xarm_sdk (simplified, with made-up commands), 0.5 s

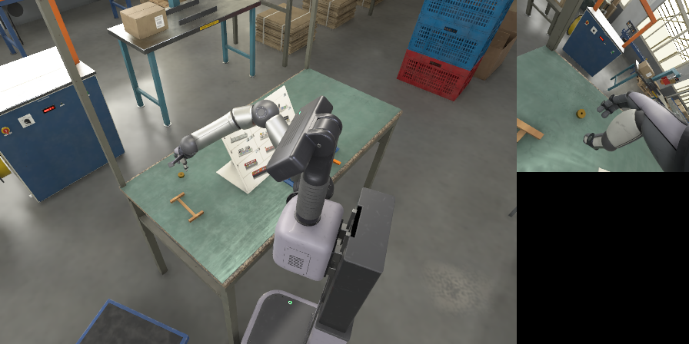R 612 -234 930, -1 0 -100, 83 -55 -1, 40, tips 13 13 105, 20 66 105, 5 65 105, -9 34 55. Base. Camera -18 529 1915, 25 -63 -74, -93 -38 1
arm.set_servo_cartesian([611.6, -234.4, 930.1, -179.7, 0.3, 56.6])
arm.set_gripper_position(420)
arm.move_thumb(12.8, 13.1, 105.0)
arm.move_index(20.2, 65.5, 105.1)
arm.move_middle(5.3, 65.4, 105.4)
arm.move_ring(-8.6, 33.8, 55.1)
base.move(0.0, 0.0, 0.0)

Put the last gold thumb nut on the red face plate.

arm.set_servo_cartesian([663.0, -267.2, 847.1, -179.9, -0.1, 44.5])
arm.set_gripper_position(422)
arm.move_thumb(13.0, 13.0, 105.0)
arm.move_index(19.4, 66.0, 105.8)
arm.move_ring(-8.6, 33.8, 55.2)
base.move(0.0, 0.1, 0.0)
